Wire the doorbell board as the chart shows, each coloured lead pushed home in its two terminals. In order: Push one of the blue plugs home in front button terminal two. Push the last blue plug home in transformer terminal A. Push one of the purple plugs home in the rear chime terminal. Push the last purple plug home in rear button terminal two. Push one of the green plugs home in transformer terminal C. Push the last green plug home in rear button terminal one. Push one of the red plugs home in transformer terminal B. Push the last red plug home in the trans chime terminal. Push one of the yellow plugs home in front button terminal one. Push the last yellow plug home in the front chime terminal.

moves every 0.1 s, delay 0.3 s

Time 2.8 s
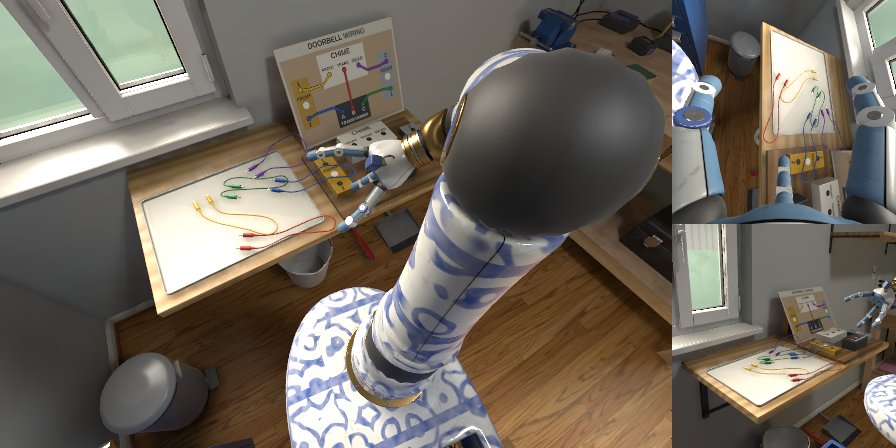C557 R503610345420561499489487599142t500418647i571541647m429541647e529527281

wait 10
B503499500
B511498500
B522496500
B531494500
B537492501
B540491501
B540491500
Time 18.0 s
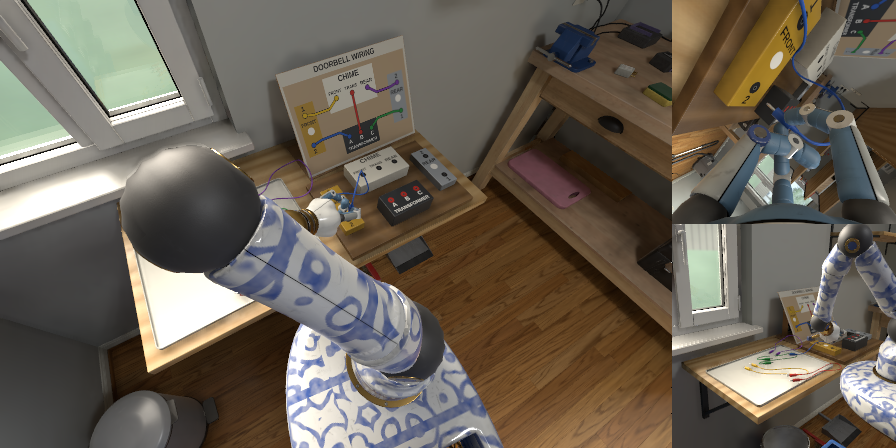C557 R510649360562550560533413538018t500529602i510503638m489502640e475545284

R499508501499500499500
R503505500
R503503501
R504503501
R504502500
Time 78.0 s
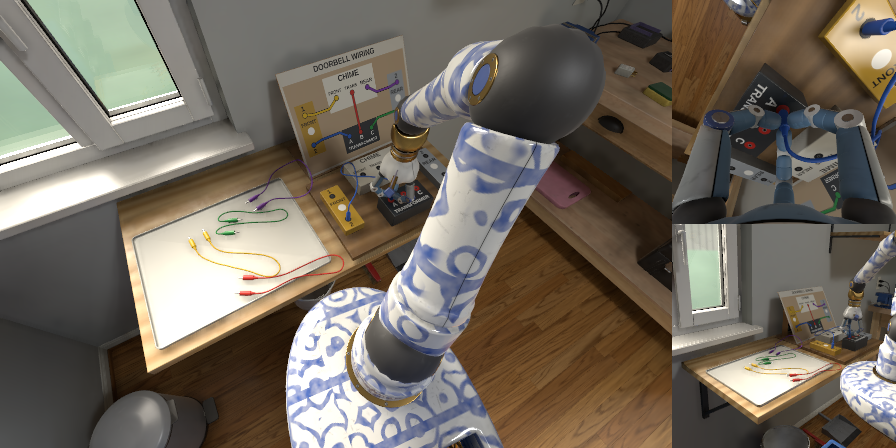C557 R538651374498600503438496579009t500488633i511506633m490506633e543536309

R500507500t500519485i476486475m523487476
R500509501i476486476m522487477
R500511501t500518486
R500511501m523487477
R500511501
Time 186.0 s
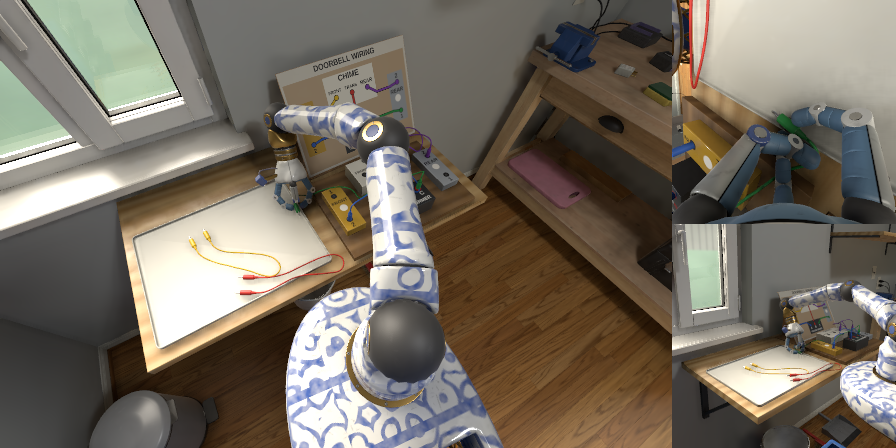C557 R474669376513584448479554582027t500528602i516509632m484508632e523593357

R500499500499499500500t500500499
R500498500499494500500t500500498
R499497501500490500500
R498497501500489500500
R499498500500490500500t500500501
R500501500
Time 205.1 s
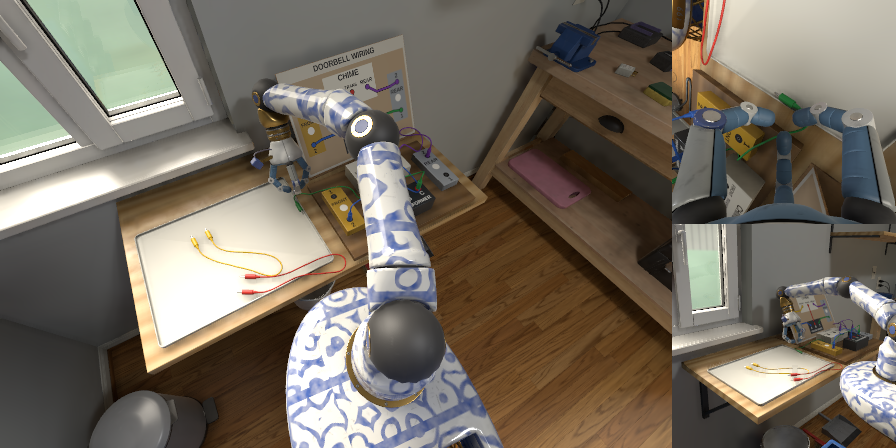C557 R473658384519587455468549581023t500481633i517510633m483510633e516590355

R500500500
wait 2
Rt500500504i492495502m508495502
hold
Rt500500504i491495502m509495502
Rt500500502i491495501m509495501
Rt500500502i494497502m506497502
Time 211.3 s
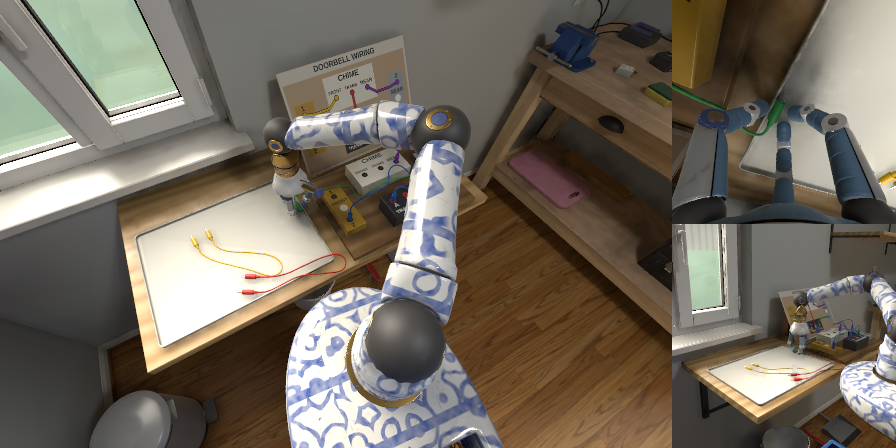C557 R472667377500600500411500454021t500472647i512507646m488507646e546584351

Rt500510500i495497500m505497500
Rt500512499
Rt500512499
Rt500511499m503498500
Rt500511499i497498499m504496499
Rt500513498i495496498m506494498
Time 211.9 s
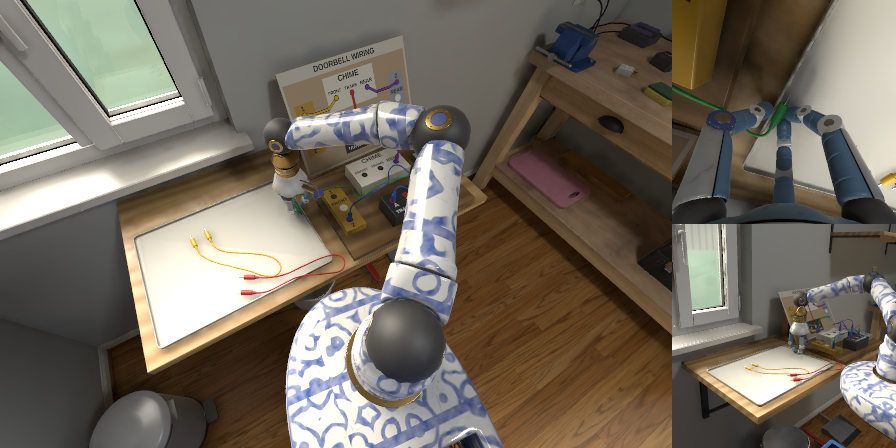C557 R472667378500600500411500454012t500478648i508505647m491506647e546584351

Rt500513496i494494497m506492496
Ri493492496m507490495
Ri493490495m506488494
Ri492489494m505487494
hold
hold
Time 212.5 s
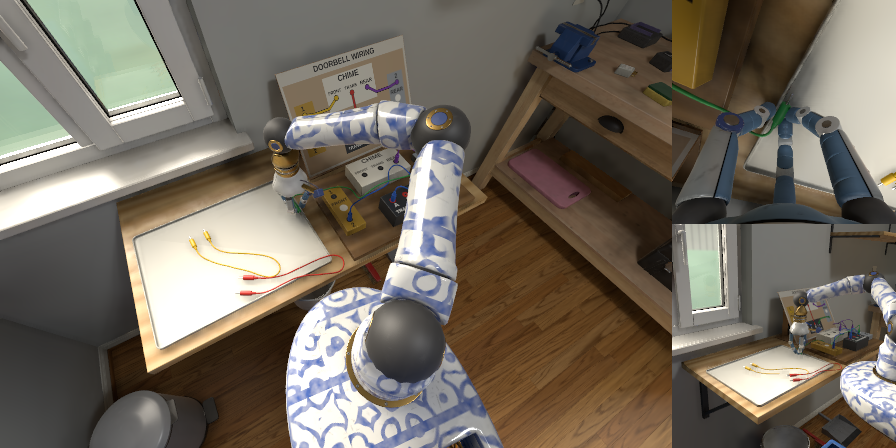C557 R472667378500600500411500454010t500480650i507506648m493506648e546584351

R500499500
R500495500
R501490500
R501486499500502500500
R501488496500507500500
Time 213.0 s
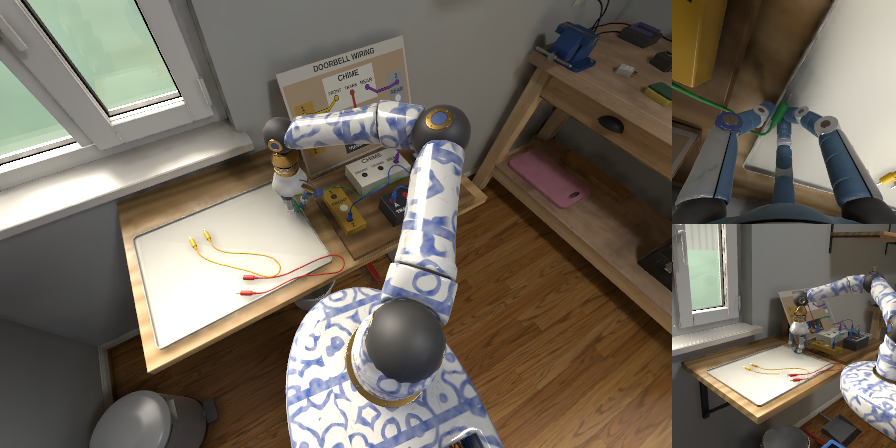C557 R472666377500600500411500454008t500480650i507503647m492503647e546583351

R502493494500512500500
R502497492500516500500
R502499490499518500500
R502499490499518500500
R502500490500518500500e502495497
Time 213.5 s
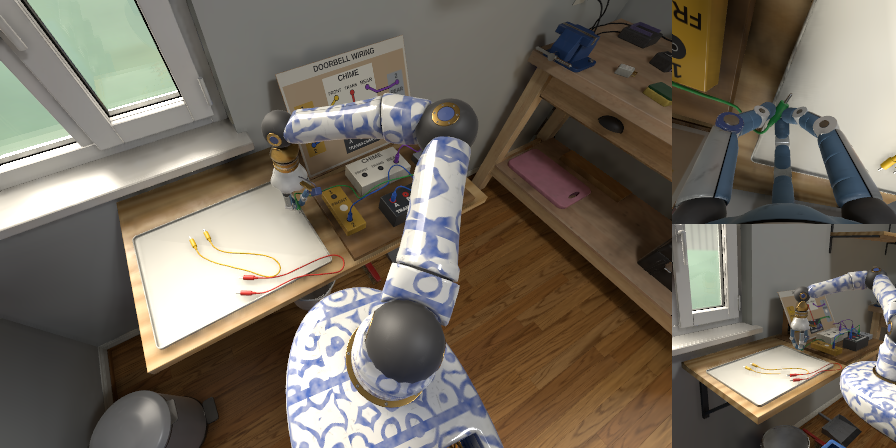C557 R472662375500600500405500469007t500480650i506502646m492502647e547579349

R502500491500518500500e502495497
R502499490500518500500e501493496
R502499490500518500500
R502500490499518500500
R502500491499518500500
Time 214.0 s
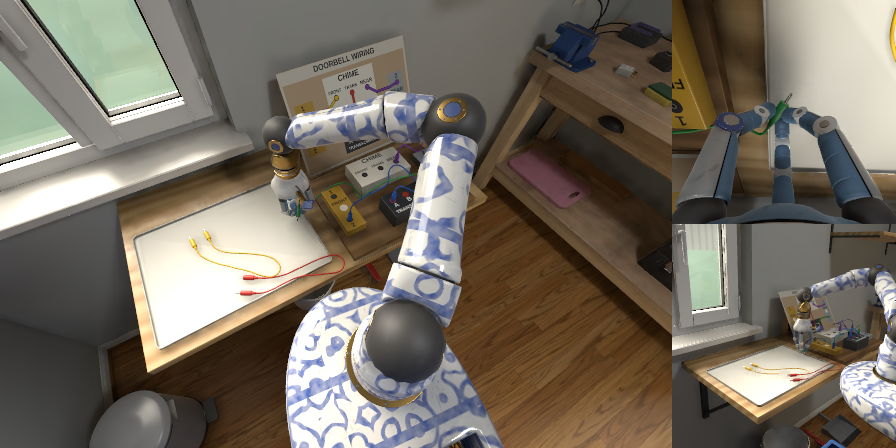C557 R473661370499600500400499503007t500480650i506502646m492502647e548575347

R502500490500518499500
R502499490500518499500
R502499490500518500500
R503500491500518500500
R502500490499518500500
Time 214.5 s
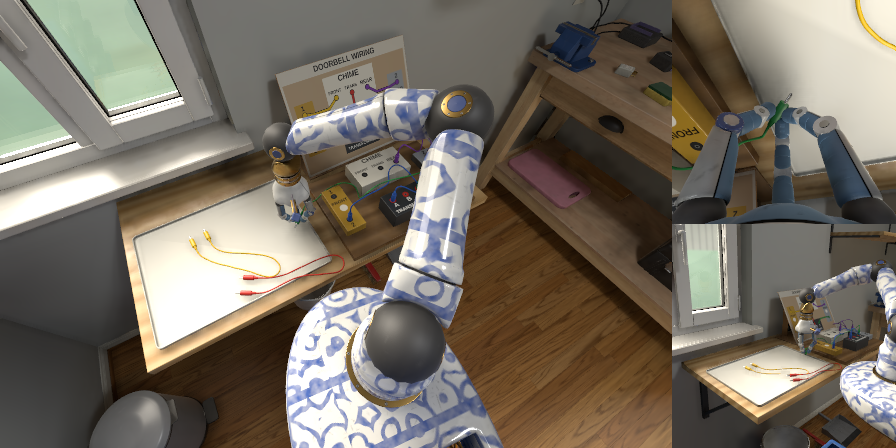C557 R474661364500600500407500536007t500480650i506502646m492502647e547570344

R502500490499518500500
R502500490500518500500
R502499490500518500500
R501499490500517500500
R502500491500518500500
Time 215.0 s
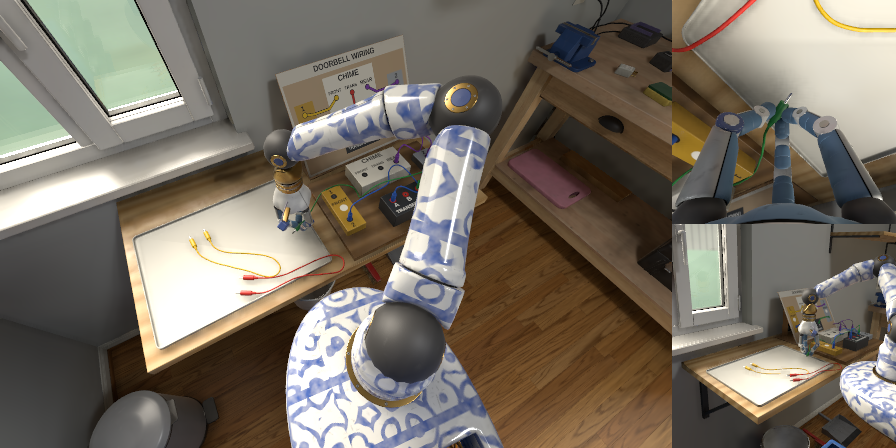C557 R476661359500600500425500566007t500480650i506502646m492502647e547565341

R502501491499517500500
R502503492499514499500
R501506494500511499500
R500511496500506500500e498503503
R500513498e499507506
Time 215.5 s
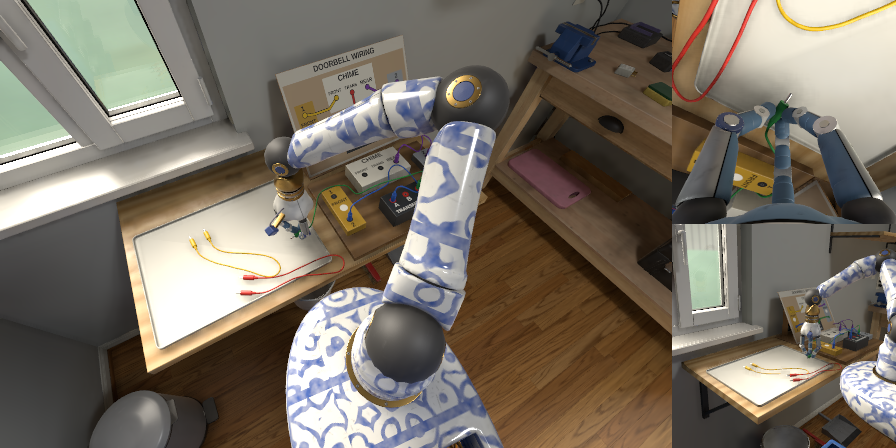C557 R476662354500600499448500586007t500480650i506502646m492502647e545560338

R500511500e499506505
R500506500500500500500e499503503
R500503500e500501501
Re500501501
Ri502503500m502503499
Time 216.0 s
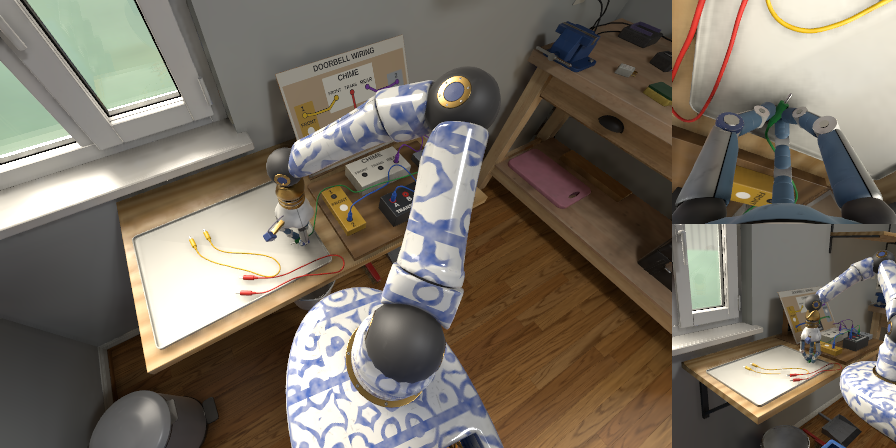C557 R476667353500600499453500588007t500480650i505502646m492502647e544562340

Ri504504501m503505499
Ri505505501m505505498
Ri504501501m505500497
Ri502496501m504493497
R500500499t500508497i500491500m503486497
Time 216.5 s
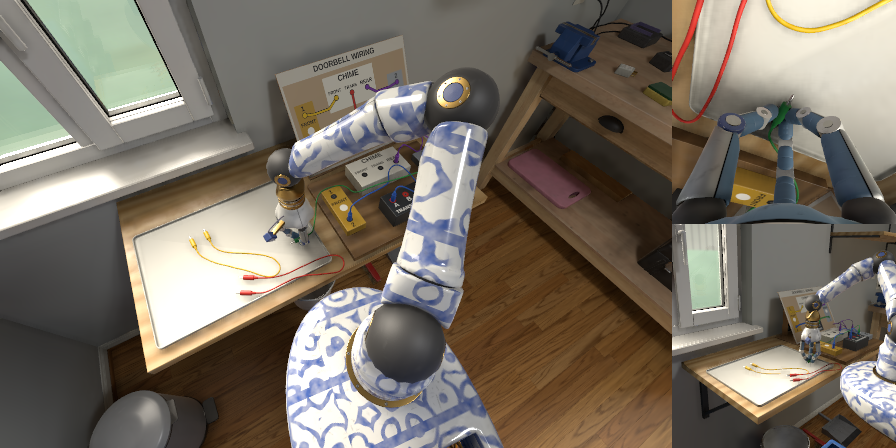C557 R476667353500600499453501588009t500486648i508508647m493510647e544562340

R500501499
R500503499
R500500500i497494498m499492499
Ri496492496m498489497
Ri495490495
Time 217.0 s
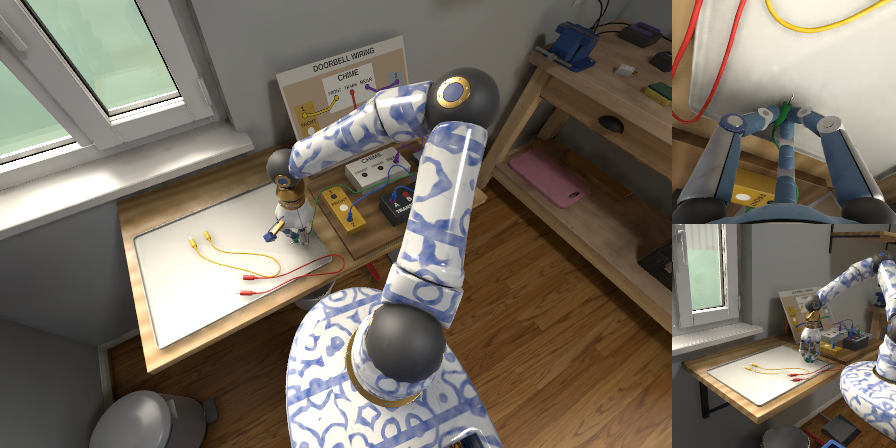C557 R476667353499600499453500588008t500486648i508507648m494508647e544562340

Ri494488494m500488496
Ri495486494m502487495
Ri495486494m503486495
hold
hold
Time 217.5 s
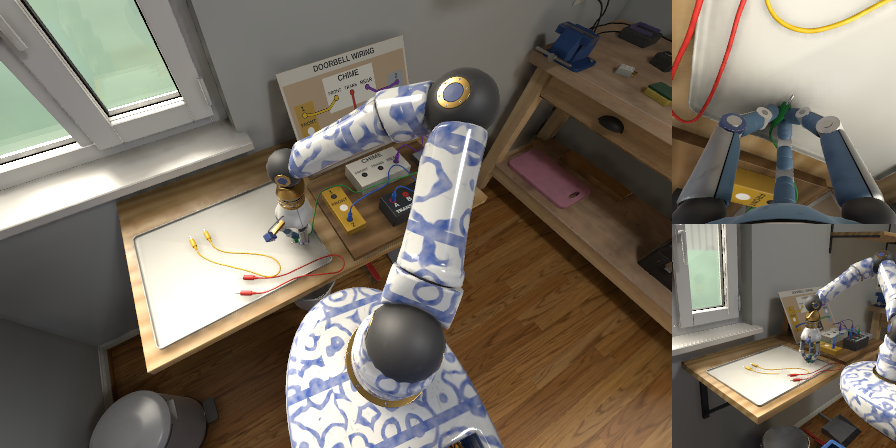C557 R476667353500600499453500588007t500483649i506505646m492505647e544562340

Rt500499499i506503500m495503500
Rt500493498
Rt500493498i506504500m494504500
Rt500493498i506504500m494502500
Rt500488500i503502500
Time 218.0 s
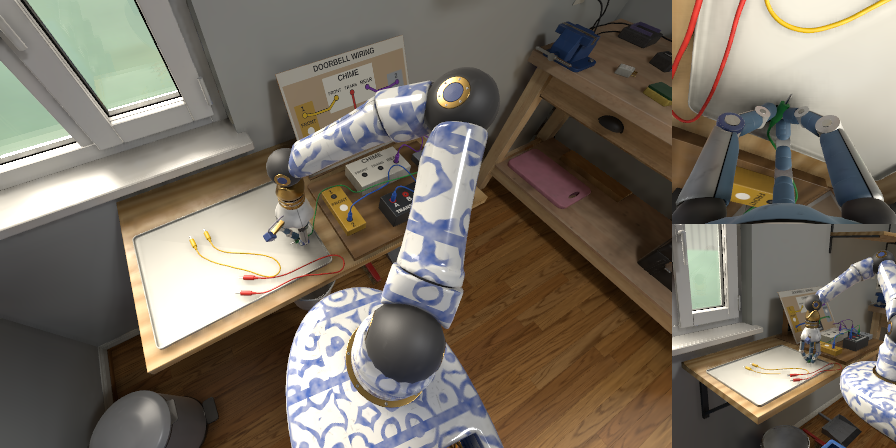C557 R476667353500600499453501588012t500480649i509505645m490505646e544562340

Rt500490501i501500500m499500500
Rm501499501
Rt500498501m502499500
Rm502499500
hold
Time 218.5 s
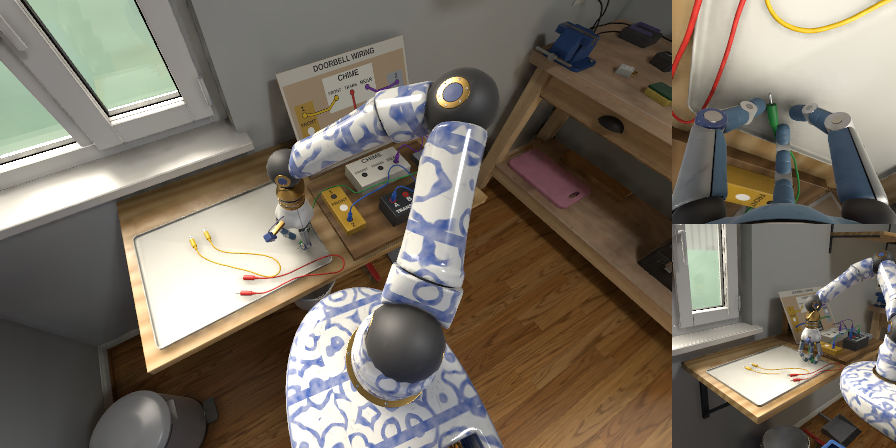C557 R476667353500600499453500588028t500466648i514507646m485507646e544562340

hold
hold
R500496500
R500491500
R500484500
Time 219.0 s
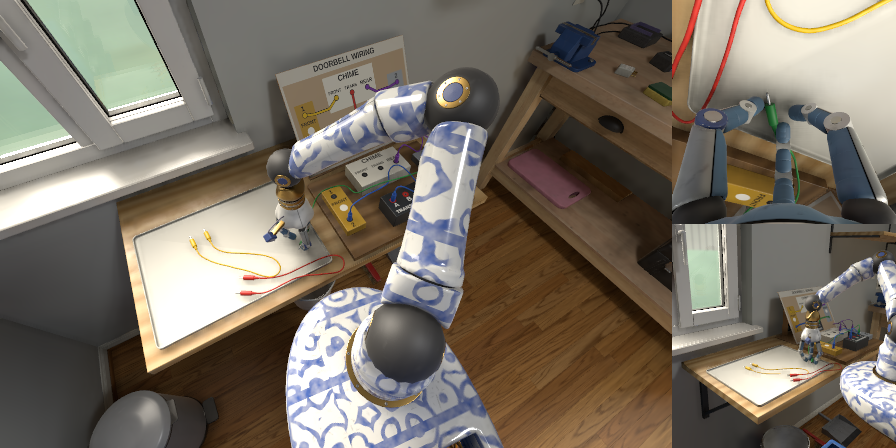C557 R476667353500600499453500588027t500465649i513507646m487506646e544562340

R501478500t500502499m500501500
R501477500t500503499i500500501
R500480500t500503499
R499488500t500502499
R500494500t500502499
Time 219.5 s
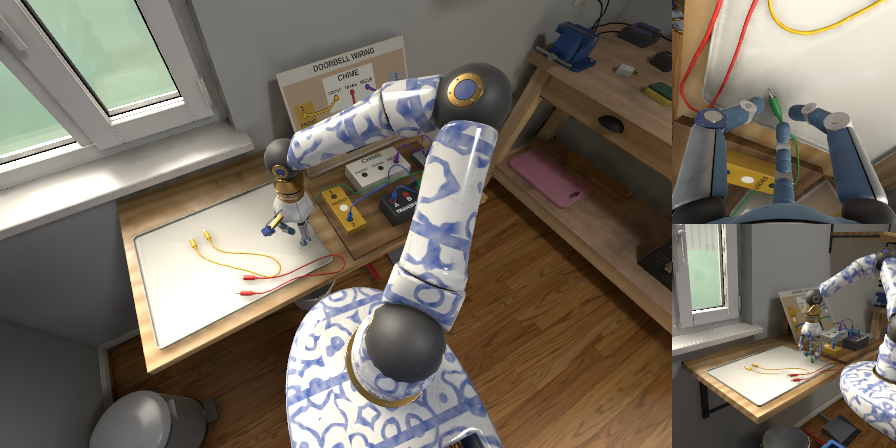C557 R477658353500600500453500588026t500467648i513507646m487507646e546558336

hold
Ri500501500
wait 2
R500496500t500492494i503502486m496503487
R500492501500501500500t500496490
R500488501498503500500t500500487
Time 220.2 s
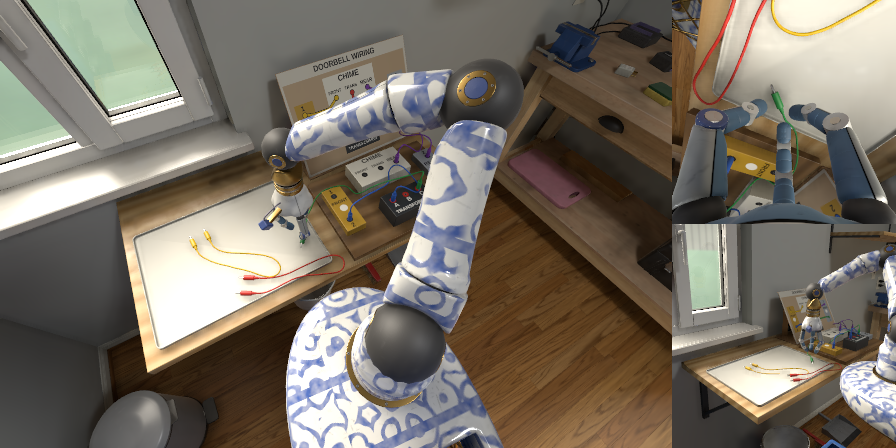C557 R477655353500600499453500588025t500470647i513508647m487507646e547556335

R501487502495506501500t500507491
R502493505489513501500
R504501507483520500500t500505498
R504506508480523499500t500506499
R504508508479524497500t500506500
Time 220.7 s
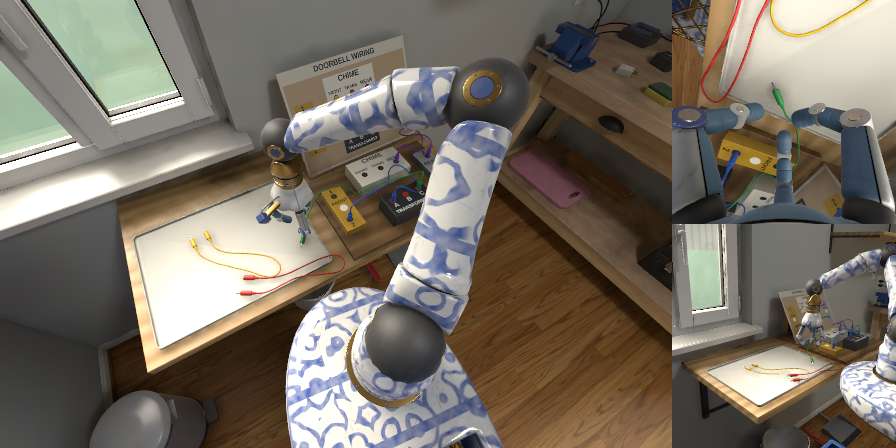C557 R477650354498600494459505591029t500471634i516509633m484510633e549557335

R504509508478523495500t500502500m501499499
R504510508479521494500t500503499i496498498m504497497
R505510509484516495500t500502500i501500500m500500499
R505510508489511496500t500502499i498499499m502499499
R504508506494506497500t500504498i496497497m504498497
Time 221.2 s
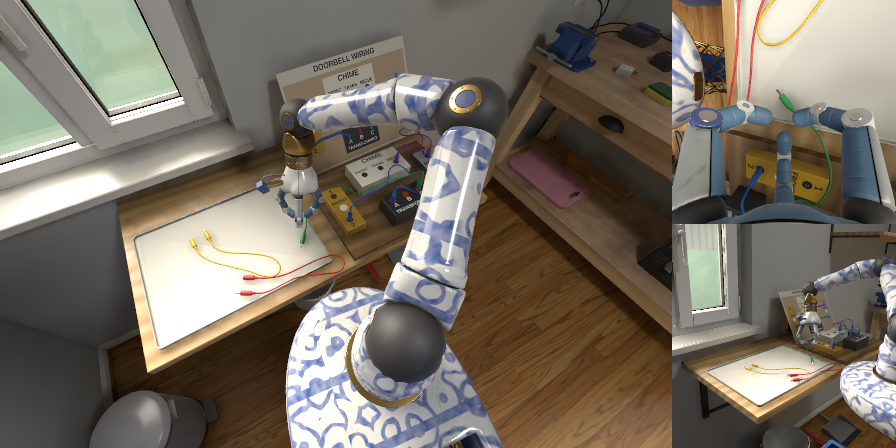C557 R479653357493592462497538592025t500477633i516510633m483510633e549568343

R502505504t500502501i501501501m499501501
R501502502t500501501
hold
Rm498501501
hold
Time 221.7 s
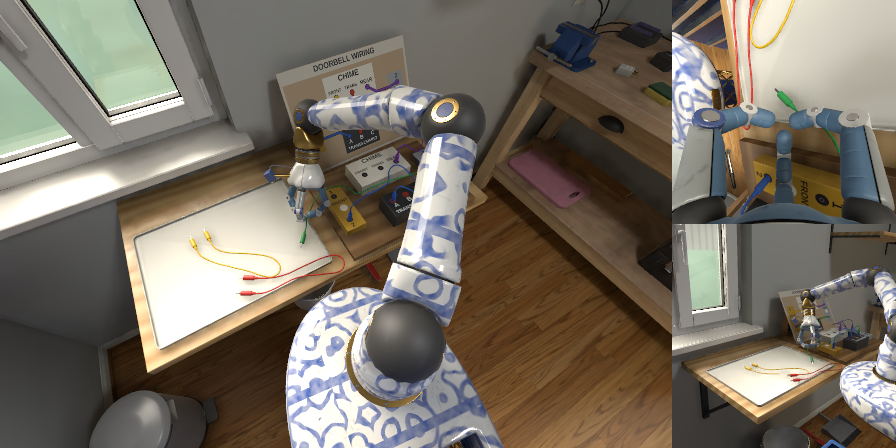C557 R481657360490584447516554583018t500481632i514508631m486508631e548576348

hold
Rt500511506
Rt500515502
Rt500521492
Rt500524484
Rt500522483
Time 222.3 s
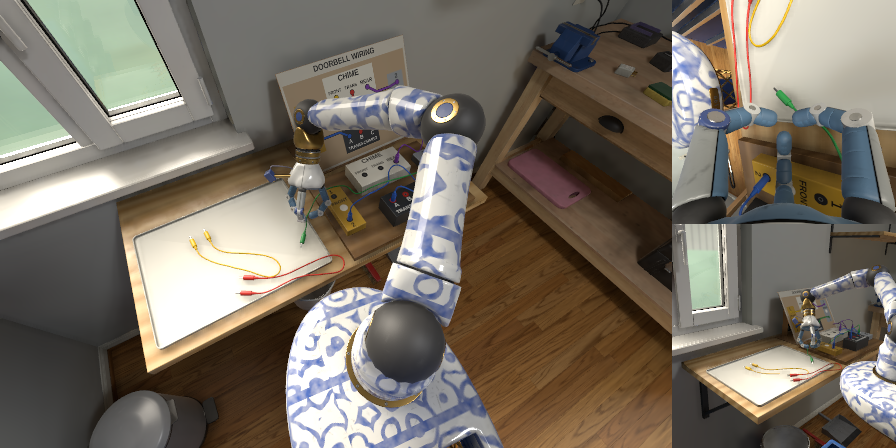C557 R481657360490584447516554583016t500489637i516510633m484510632e548576348

Rt500520480
Rt500517480
hold
hold
R499505495503501499500
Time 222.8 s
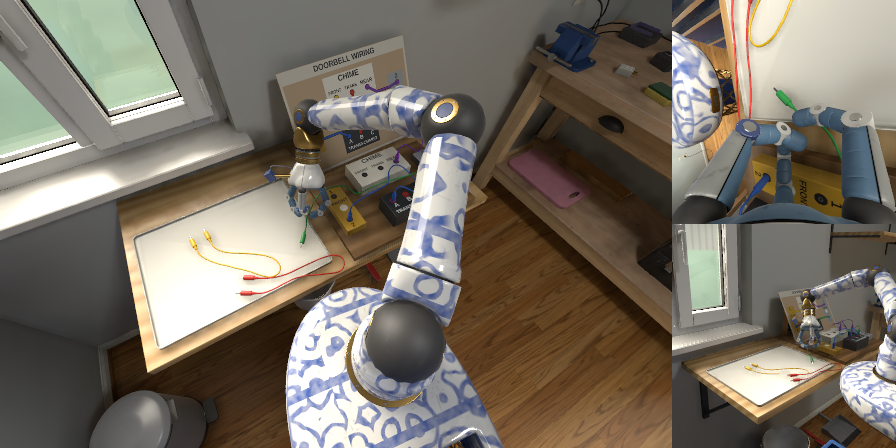C557 R481657360490584447516554583024t500523609i516510633m484510632e548576348

R499510489506503497500
R498516482510505495500
R497521479512506494500
R497520482510505495500
R498517488506503497500
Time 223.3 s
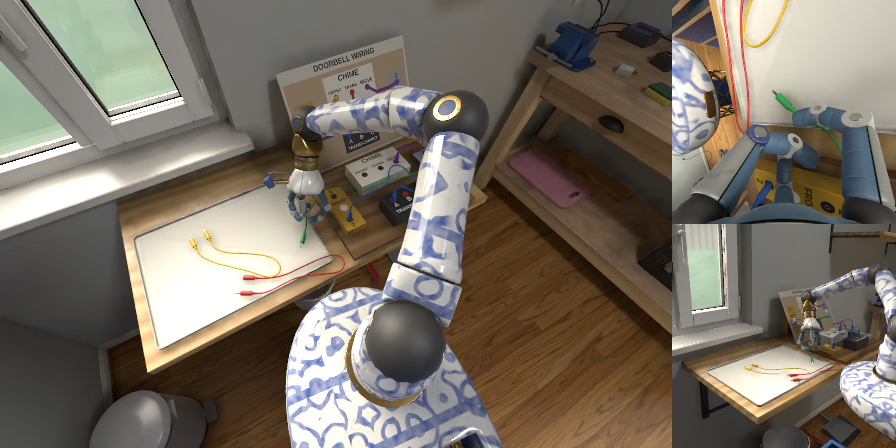C557 R480662356492589455522546586028t500528602i516510633m484510632e547572346

R500512495
R500507498t500500499
R500503499
Rt500500499
hold
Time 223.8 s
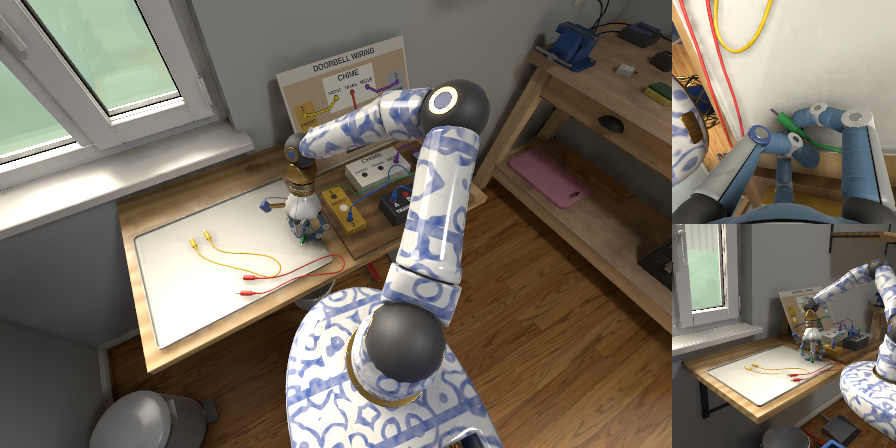C557 R479670351495593464528536589028t500528602i516510633m484509632e545569344

hold
Rt500500501
hold
Rt500500501
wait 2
R500502500499504498500t500500499
R500501500498507496500
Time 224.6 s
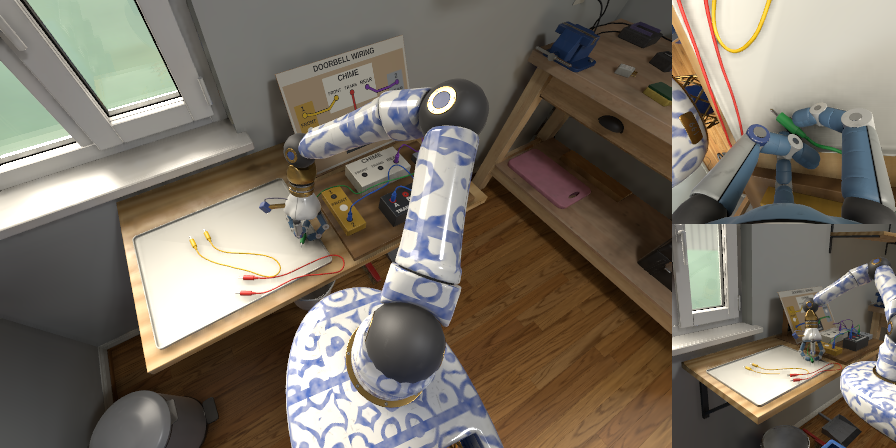C557 R479670351495593464528535589028t500528602i516510633m484509632e544568344

R500501499498506497500t500500499
hold
R501500500
Rt500500501
hold
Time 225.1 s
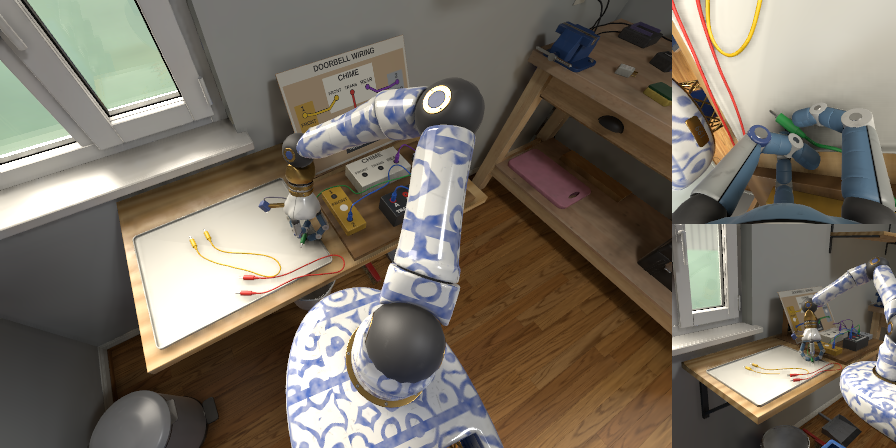C557 R479670351497593463536535586028t500528601i516509633m484509632e543568345

hold
R500499501500493500500t500500501
R500498501500488500500
R499498500500491500500t500500499
hold
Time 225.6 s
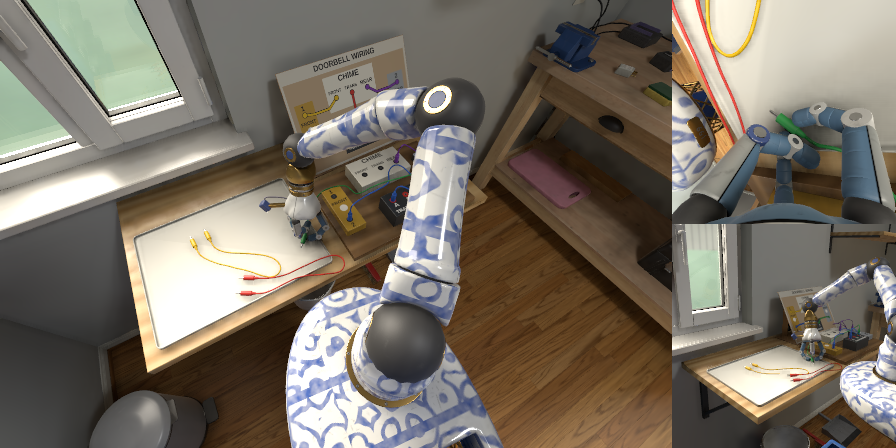C557 R480670351497593463535536586028t500528602i516509633m484509632e543568345

hold
hold
hold
Rt500500501i492495502m509495502
Ri491495501
Ri490494500m509495500
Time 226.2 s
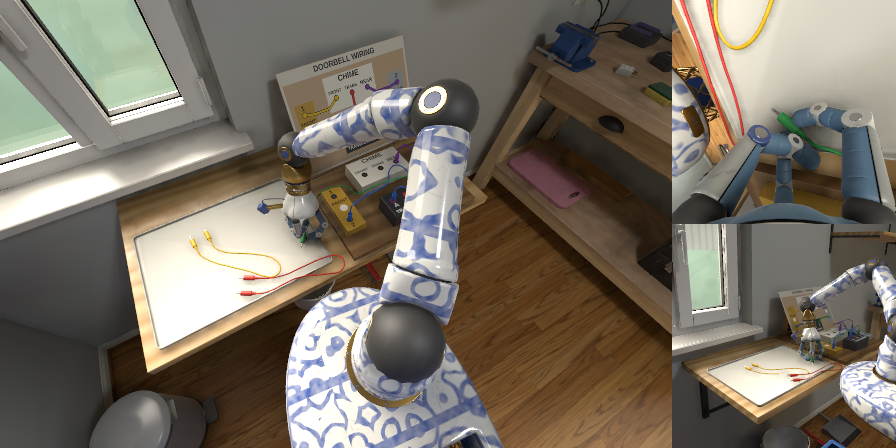C557 R479669351501593463526536590028t500528601i516510633m484509632e542569345

Ri489494497m511494497
Ri487494495m513495495
Rt500500499
Ri487498493
Rm512499494
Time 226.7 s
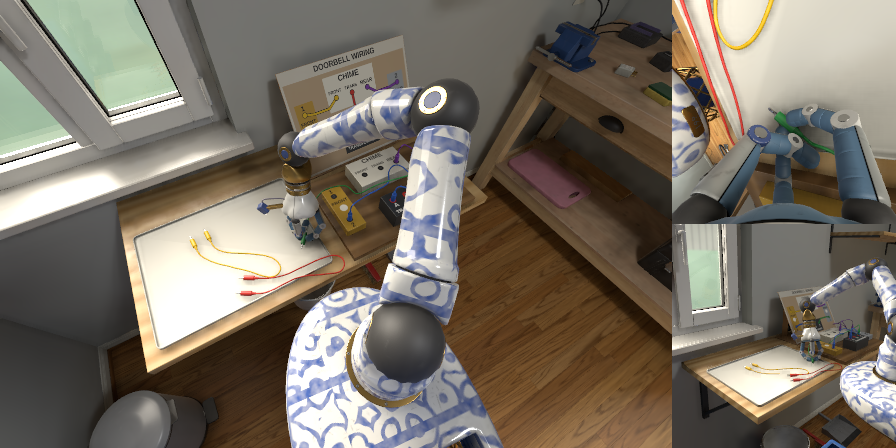C557 R479669351501593463526536590018t500528602i511504636m489504636e542569345

Ri487499493
hold
hold
R500497500
R500493500
R501486500501500500500
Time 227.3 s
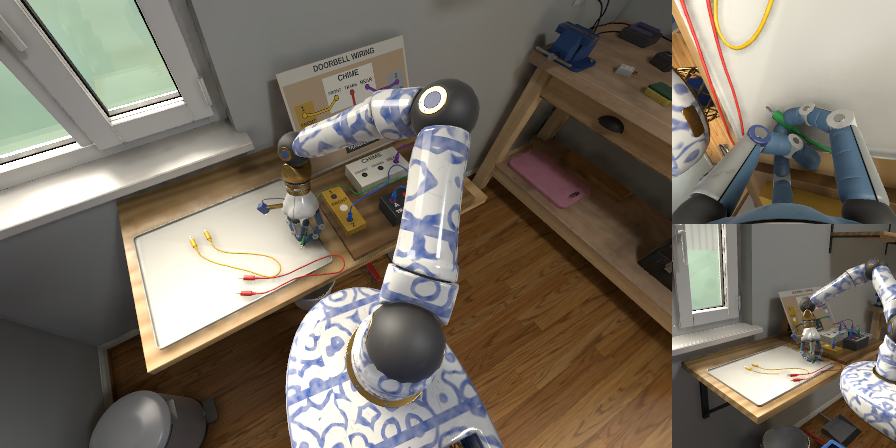C557 R479669351501593463526536590017t500528601i510502637m489502637e542569345

R503478501502499500500
R507469503505498499500
R511462505509497499500
R514456506512496499500
R516454507513495499500
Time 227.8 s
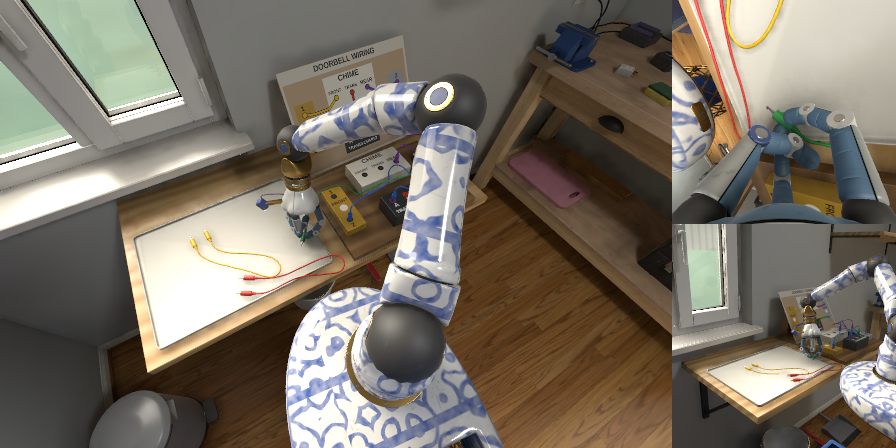C557 R480662351501594465525533591017t500528601i510502637m489502637e543562340

R517454507513495499500
R517454507513495499500
R520459509513494499500
R525465511513494499500
R534478516513495499500
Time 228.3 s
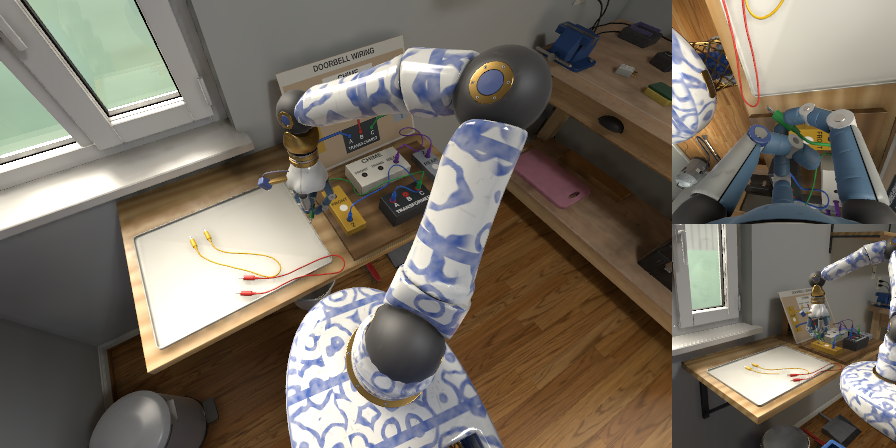C557 R488638355505599489518510598017t500528601i510502637m489502637e548543318

R541490519513495499500e521495469
R546497522513494499500e526501473
R548500522514494499500e528503474
R549500522514494500500e529506475
R548500523514494500500e530509476
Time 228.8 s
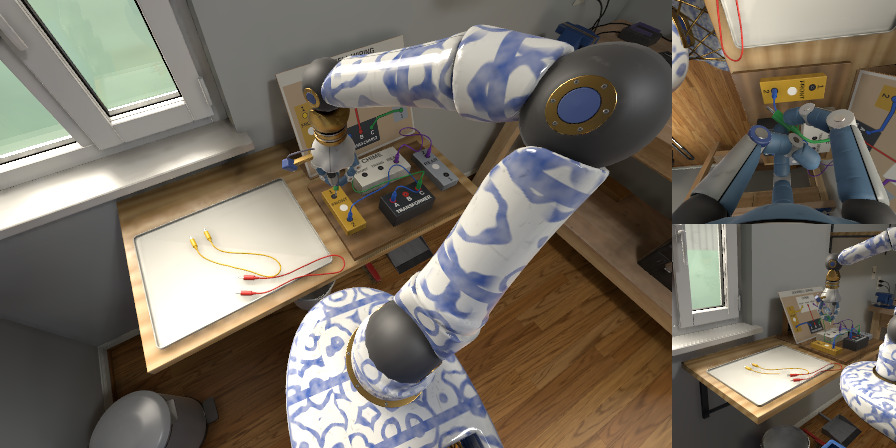C557 R506625364506599514507486599017t500528601i510502637m489502637e558537299

R548501523514494500500
R548501523514494501500
R548501522513493501500e531518479
R549501523513493501500e532522481
R548501524514494501500e532525483
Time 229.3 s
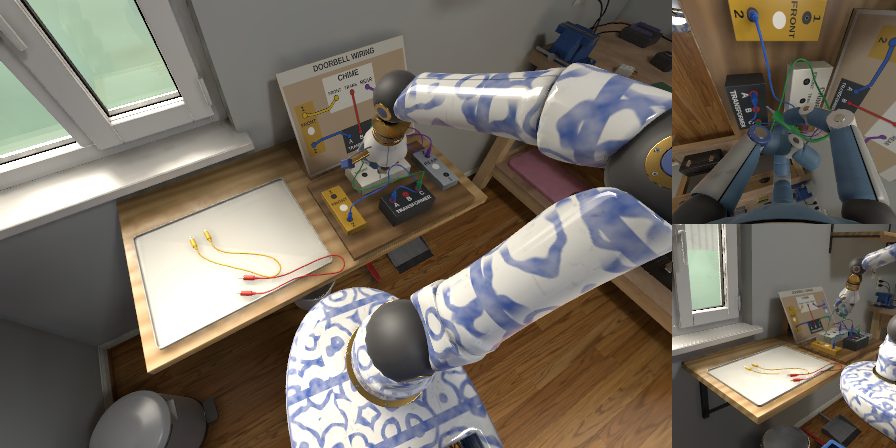C557 R532625377503592539496461592017t500528601i510502637m489502637e574543286

R548501523514494502500
R548501523513493502500
R549502524513493503500
R544506522513493503500
R537512518513493504500e530552491
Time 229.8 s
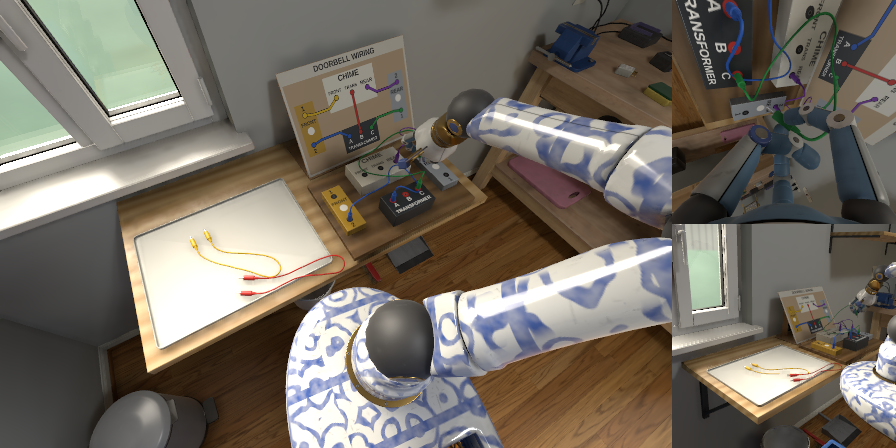C557 R559625390494580560487440579017t500528601i510502637m489502637e592558278

R525523512513493504500e525552492
R515534508512493505500e518544493
R509538505512493505500e514542494
R508538504511493505500e512546495
R506533502508495504500e509543495
